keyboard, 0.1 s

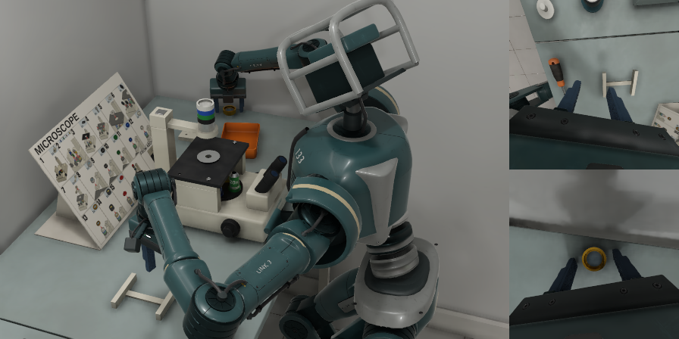R -97 1139 2014, 0 93 36, 100 0 1, 66. L -201 984 1081, -1 100 0, -80 -1 60, 48. Base. Camera 1161, -1 56 83, 100 1 0

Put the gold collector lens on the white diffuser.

R> x38
